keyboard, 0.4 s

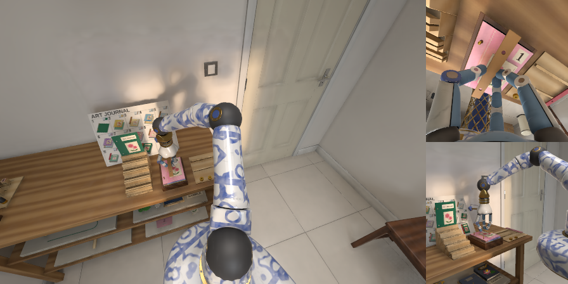R -213 695 550, 0 100 0, 95 0 30, 12, tips 0 -29 146, 6 2 147, -5 2 148. Base. Camera 1601, 0 70 71, 100 0 0

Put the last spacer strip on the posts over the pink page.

> a16 s6 x1
